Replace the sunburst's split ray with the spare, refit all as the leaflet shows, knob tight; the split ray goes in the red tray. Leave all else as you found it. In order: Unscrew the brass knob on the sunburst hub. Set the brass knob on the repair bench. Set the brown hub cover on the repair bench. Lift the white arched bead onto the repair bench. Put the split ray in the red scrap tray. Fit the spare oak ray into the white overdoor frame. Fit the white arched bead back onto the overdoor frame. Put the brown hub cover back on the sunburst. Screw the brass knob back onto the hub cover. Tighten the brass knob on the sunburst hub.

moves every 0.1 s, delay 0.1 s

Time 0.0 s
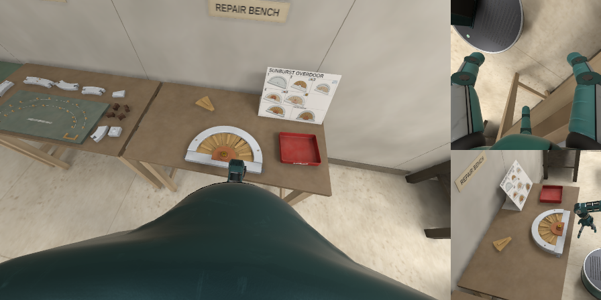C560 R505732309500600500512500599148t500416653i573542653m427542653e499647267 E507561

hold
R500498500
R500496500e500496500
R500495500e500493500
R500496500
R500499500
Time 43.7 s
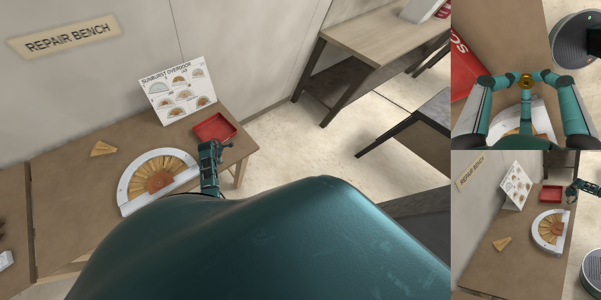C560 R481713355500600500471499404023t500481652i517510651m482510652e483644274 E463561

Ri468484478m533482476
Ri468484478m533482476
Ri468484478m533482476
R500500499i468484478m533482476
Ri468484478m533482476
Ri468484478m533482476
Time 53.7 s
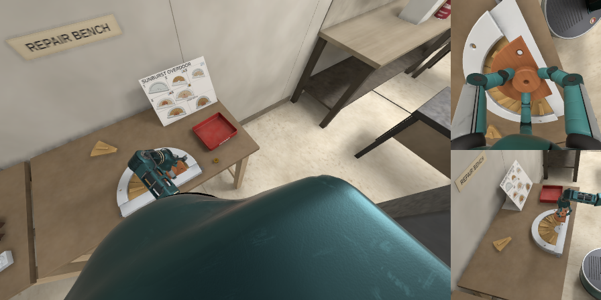C560 R432694332500600499454499411046t500469652i527516652m472516652e468644268 E463561

R552500527
R554500528
R555499529
R556499530
R555500530
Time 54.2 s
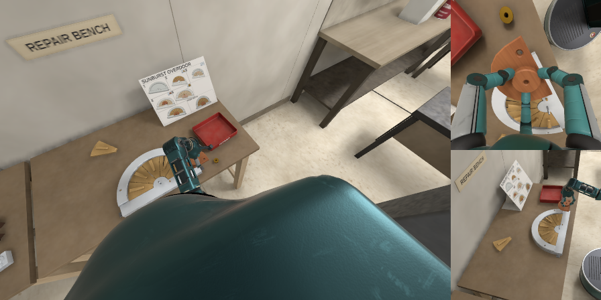C560 R461694348500600499454499411046t500469652i527516652m472516652e477644272 E463561

R555500529
R554501528
R552503527
R548509525
R544515524
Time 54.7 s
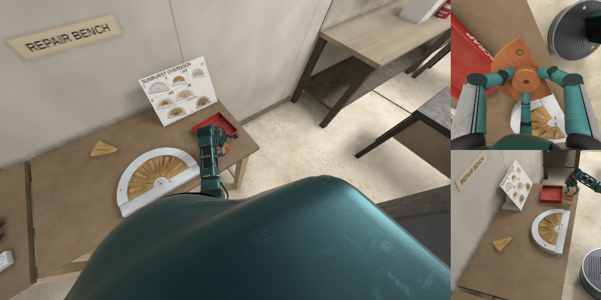C560 R490695363500600499454499411046t500469652i527516652m472516652e486640283 E463561

R540520521
R536523519
R529524516
R523521513
R516516509
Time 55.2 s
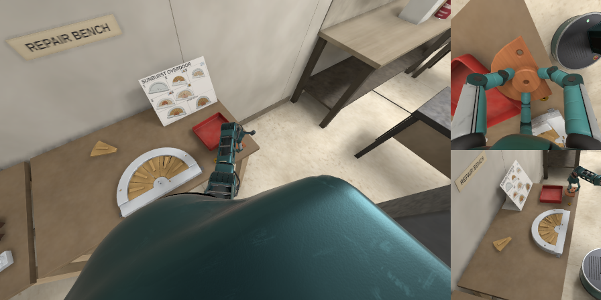C560 R509707373500600499454499411046t500469652i527516652m472516652e494632295 E463561

R510511505
R503505502
hold
hold
hold
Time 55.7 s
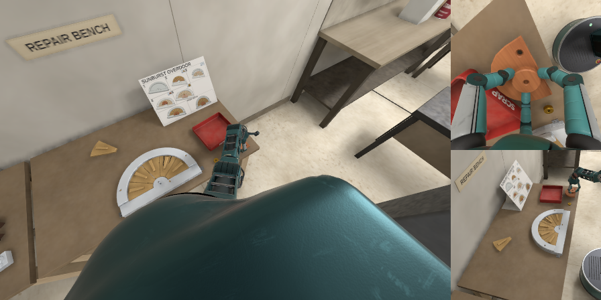C560 R513711375500600500454500411046t500469652i527516652m472516652e495630298 E463561

R500500500
hold
hold
hold
R500501500
R500502500
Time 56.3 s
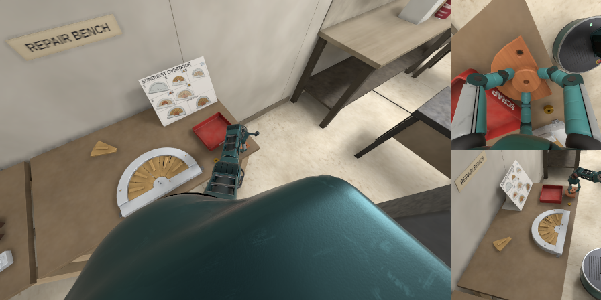C560 R513711375500600500454500411046t500469652i527516652m472516652e495630298 E463561

R500505500
R500507500
R500508501
R499508501501500500500
R499507500
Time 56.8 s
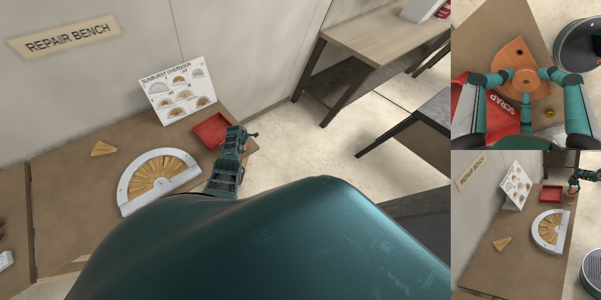C560 R513715375500600500454500411046t500469652i527516652m472516652e496627301 E463561

R500505499t500512496i485491494m515491494
R500502500t500504499i495497499m505497499
Rt500499500i501500500m499500500
Rt500499500m499501500
Rt500499500i501501500m499501500
Rt500498500i501501500m498501500
